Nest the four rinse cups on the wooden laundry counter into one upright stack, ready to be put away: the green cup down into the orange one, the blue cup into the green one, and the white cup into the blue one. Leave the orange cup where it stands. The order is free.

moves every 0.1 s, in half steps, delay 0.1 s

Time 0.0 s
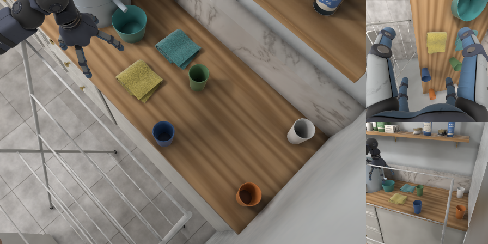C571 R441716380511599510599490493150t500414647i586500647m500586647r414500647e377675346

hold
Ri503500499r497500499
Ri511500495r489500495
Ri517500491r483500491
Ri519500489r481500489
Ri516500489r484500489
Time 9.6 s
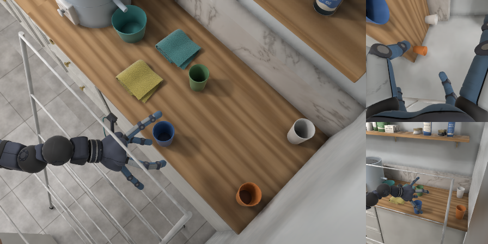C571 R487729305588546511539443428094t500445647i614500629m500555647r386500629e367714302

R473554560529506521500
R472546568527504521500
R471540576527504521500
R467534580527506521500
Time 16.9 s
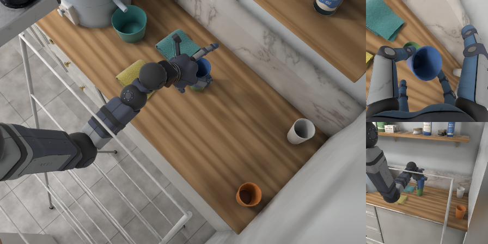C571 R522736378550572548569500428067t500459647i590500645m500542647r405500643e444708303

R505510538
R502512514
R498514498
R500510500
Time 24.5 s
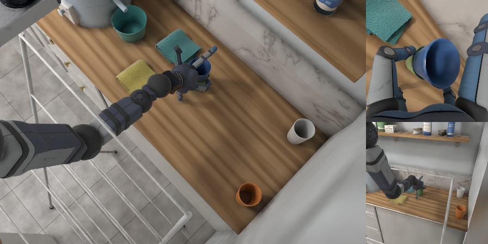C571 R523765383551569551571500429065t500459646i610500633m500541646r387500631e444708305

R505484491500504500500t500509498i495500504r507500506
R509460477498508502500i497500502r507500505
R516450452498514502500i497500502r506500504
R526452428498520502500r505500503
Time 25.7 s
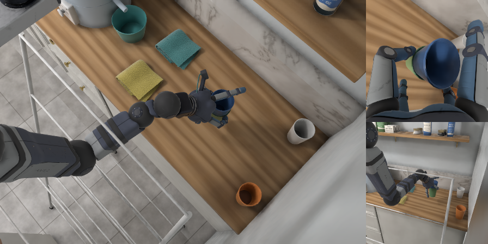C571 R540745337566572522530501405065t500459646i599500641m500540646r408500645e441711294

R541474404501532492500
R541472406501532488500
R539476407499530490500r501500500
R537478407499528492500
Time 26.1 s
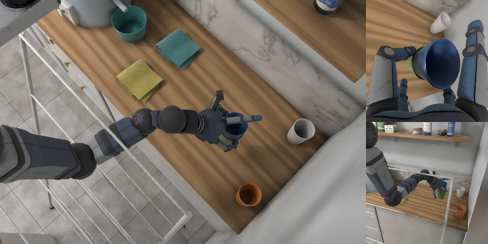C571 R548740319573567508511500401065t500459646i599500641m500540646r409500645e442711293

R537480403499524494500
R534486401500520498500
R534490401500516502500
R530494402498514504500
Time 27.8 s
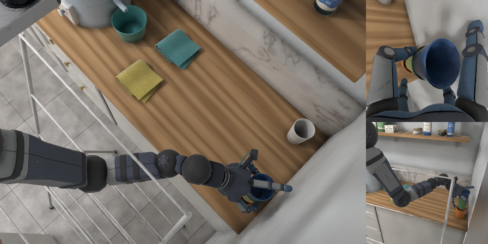C571 R561739279571569491488500401065t500459646i599500641m500540646r410500645e451709284

R502508502
R500512500
R500518500
R500524500
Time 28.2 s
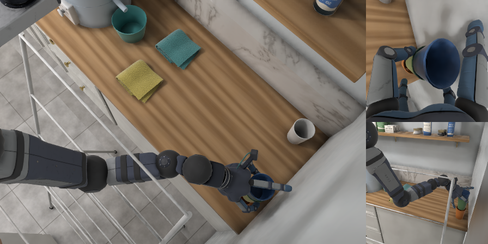C571 R561742279571569491488500401065t500459646i599500641m500540646r410500645e451709284

R500530500
R500536500
R498538500
R498534500
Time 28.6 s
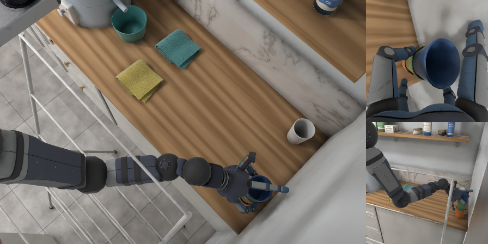C571 R561749279571569491488500401065t500459646i599500641m500540646r410500645e450709284

R500528500
R500520500
hold
R500504500
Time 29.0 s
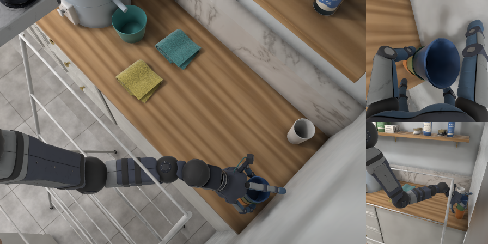C571 R561753279572569491488500401065t500459646i599500641m500540646r410500645e449709284

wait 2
Rt500507499m500490498
Rt500502500m500496500
Rt500499500m500501500
hold
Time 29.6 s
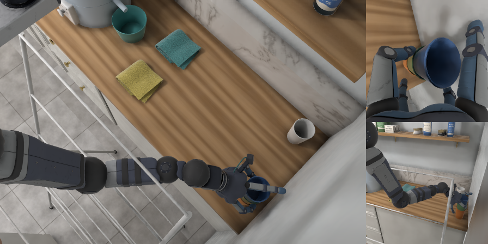C571 R561753279572569491488500401067t500458646i599500641m501541647r410500645e449709284

Rt500499500m499501500
Rt500499500
R500498500t500497500m500503500
Rt500495500i505500497m500505500r492500496
Rt500496500i508500494r484500491
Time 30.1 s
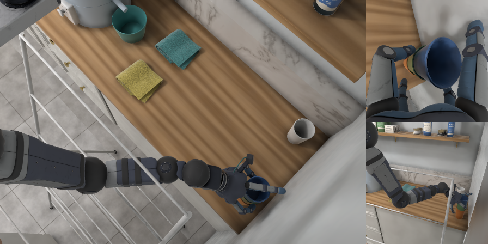C571 R561753279571569491488500401071t500456646i599500641m500543647r410500645e449709284

Rr483500490
Ri508500494r485500490
Ri509500493r490500492
Rr494500495
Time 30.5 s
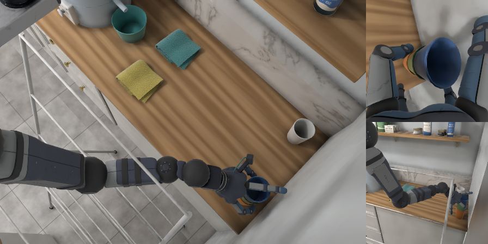C571 R561753279571569491488500401078t500453646i609500634m500547647r391500634e449709284

Rr496500497
Ri502500498
R498496500t500498500m500502500r499500499
R490470501t500495500m500506500
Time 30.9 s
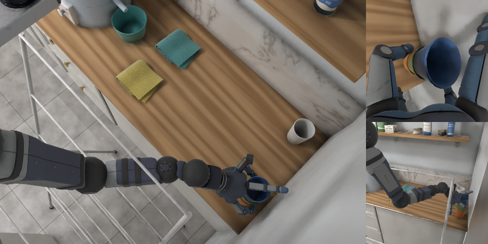C571 R561753279572569491488500401079t500452646i613500631m500547647r386500629e449709284

R480444502500500498500t500493500i502500498m500508500
R468424502499504490500t500494500
R458420503498506482500
R463436507497510474500
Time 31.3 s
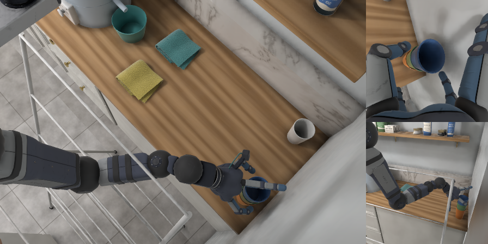C571 R554738280576564489486500401093t500445646i613500631m500554647r386500629e443711285

R477454511494512468500
R501456528492510467500
R526446545492506467500
R545440559494502470500
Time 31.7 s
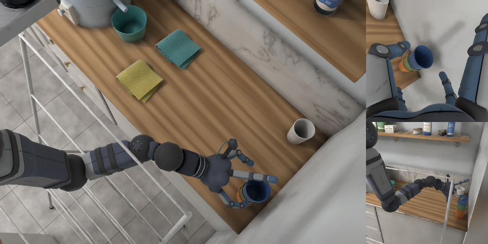C571 R554727285588544481479500402094t500445646i613500631m500555647r386500629e438712287

R554440562495502474500
R558440562495502476500
R558442560495500478500
R548452551496500484500
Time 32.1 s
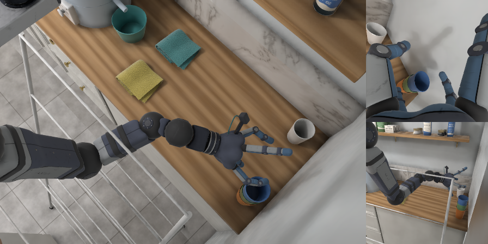C571 R566714298594528479478500402094t500445646i613500631m500555647r386500629e448709295

R539462540497500488500
R521480524
R507494507500500498500
hold
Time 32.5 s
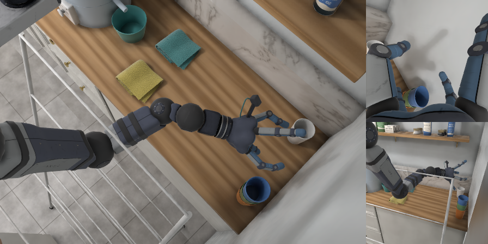C571 R572708304595522479478500402094t500445646i613500631m500555647r386500629e453706299

R500500500
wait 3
Re502510502
Re504516502
R500498500e504520503
Re506518503
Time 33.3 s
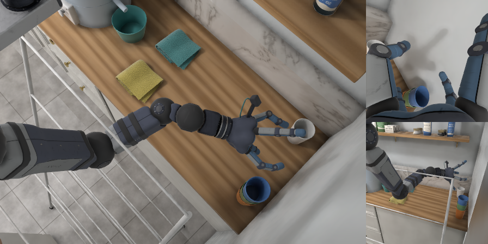C571 R572709303595522479478500402094t500445646i613500631m500555647r386500629e454709300

Re507522505
Re509524507
Re509528507
Re511528509
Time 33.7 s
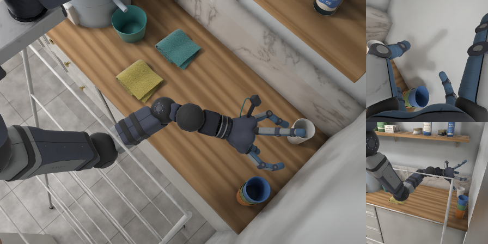C571 R572708304595522479478500402094t500445646i613500631m500555647r386500629e455714301

Re513530508
Re515530510
Re516530512
Re518530512
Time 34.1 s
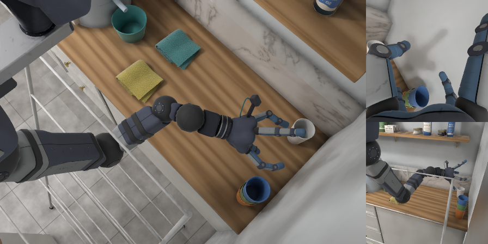C571 R572708304595522479478500402094t500445646i613500631m500555647r386500629e458720303

Re518528514
Re518526514
Re520524514
Re520524514
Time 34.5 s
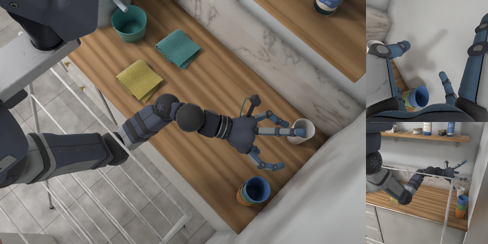C571 R572708303595522479478500402094t500445646i613500631m500555647r386500629e462726306

Re520524516
Re522522515
Re522520515
Re522518515
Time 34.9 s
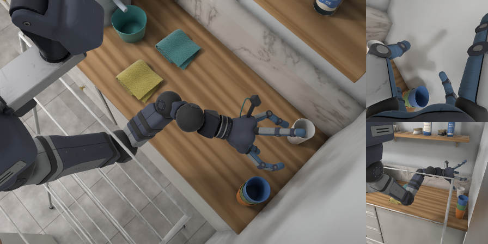C571 R572708303595522479478500402094t500445646i613500631m500555647r386500629e467731309

Re522518515
Re522516517
Re524514517
R500500500e522514517
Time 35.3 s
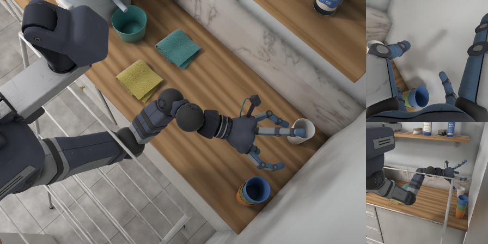C571 R572708304595522479478500402094t500445646i613500631m500555647r386500629e472734312

Re522512515
Re520508514
Re515506510
Re511504507
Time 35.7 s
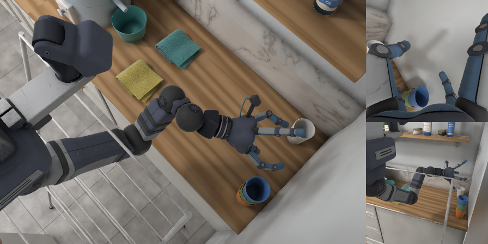C571 R572708303595522479478500402094t500445646i613500631m500555647r386500629e476736315

R500502500e507506505
R500502500e504506503
hold
hold
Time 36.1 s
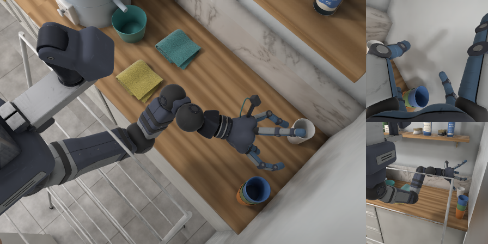C571 R572708303595522479478500402094t500445646i613500631m500555647r386500629e477736316

hold
R502506502
R516522512500498504500
R531542522501496508500
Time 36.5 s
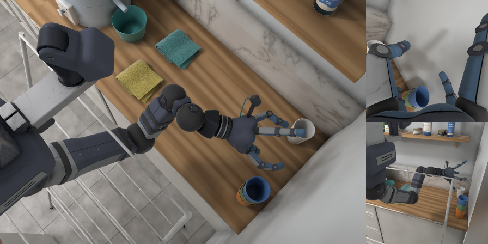C571 R573710305595523479479500402094t500445646i613500631m500555647r386500629e477737316

R544556531503494512500
R548566534504490516500
R551570538502484518500
R551572540502480518500
